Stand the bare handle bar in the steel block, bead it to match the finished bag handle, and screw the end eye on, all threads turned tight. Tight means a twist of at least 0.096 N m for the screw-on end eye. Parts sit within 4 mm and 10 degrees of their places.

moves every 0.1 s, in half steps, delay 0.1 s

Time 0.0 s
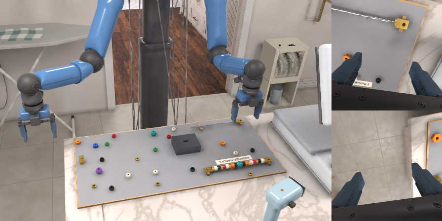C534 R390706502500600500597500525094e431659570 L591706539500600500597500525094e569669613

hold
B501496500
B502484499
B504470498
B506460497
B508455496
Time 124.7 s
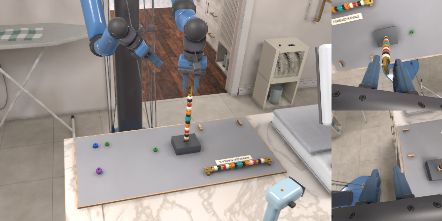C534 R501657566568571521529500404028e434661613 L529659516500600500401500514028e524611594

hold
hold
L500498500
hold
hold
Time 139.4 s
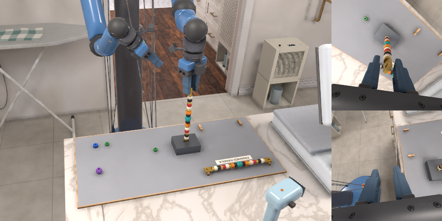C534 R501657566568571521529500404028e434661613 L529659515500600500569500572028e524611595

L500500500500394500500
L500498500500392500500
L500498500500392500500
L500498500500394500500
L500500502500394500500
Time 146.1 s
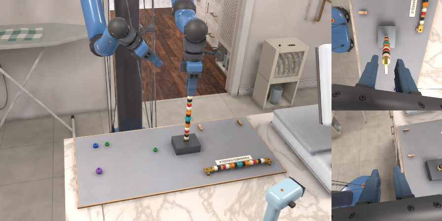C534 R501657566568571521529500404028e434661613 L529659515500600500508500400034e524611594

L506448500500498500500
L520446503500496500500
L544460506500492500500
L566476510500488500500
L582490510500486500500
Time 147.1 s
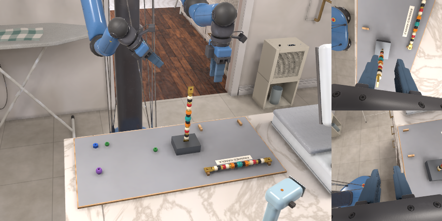C534 R501657566568571521529500404028e434661613 L551647518500600500522500402034e536607595

hold
hold
hold
hold
hold
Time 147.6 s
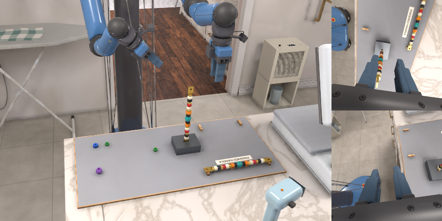C534 R501657566568571521529500404028e434661613 L552647518500600500522500402034e536606595

hold
hold
hold
hold
hold
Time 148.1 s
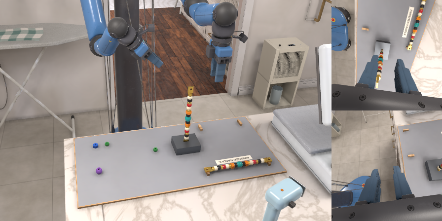C534 R501657566568571521529500404028e434661613 L552647518500600500522500402034e536606595

hold
hold
hold
hold
hold
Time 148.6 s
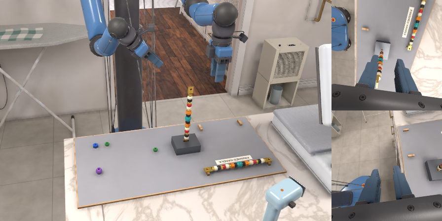C534 R501657566568571521529500404028e434661613 L552647518500600500522500402034e536606595

done
